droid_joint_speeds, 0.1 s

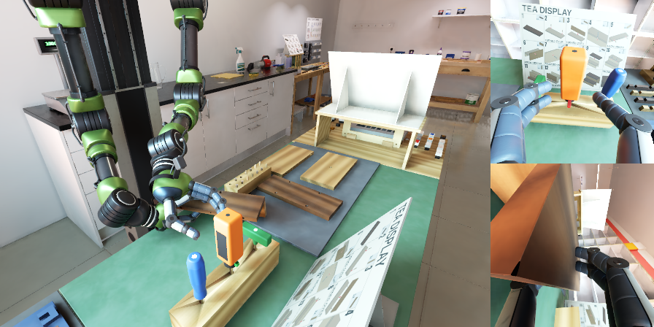R joints 20 -10 83 52 -80 -103, 429 -112 68, 34 94 1, 0 -1 100, 8, tips 0 -15 145, 12 11 145, -12 9 144. L joints -51 23 66 -25 -19 132, 612 -259 183, 92 -1 -40, -1 -100 -1, 61, tips 0 40 146, 12 -39 146, -12 -39 147. Torso joints 727. Base. Camera 932 -538 534, -55 70 -46, 79 61 -1

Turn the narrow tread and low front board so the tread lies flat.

[0.00, -0.19, 0.26, 0.06, 0.15, 0.22, 1.00, 0.000, 0.000, 0.000, 0.000, 0.000, 0.000, 0.000, 0.000, 0.000, -0.01, 0.00, 0.01, -0.02, -0.01, 0.01, 0.51, 0.000, 0.000, 0.000, 0.000, 0.000, 0.000, 0.000, 0.000, 0.000, 0.000, 0.000, 0.000, 0.00]
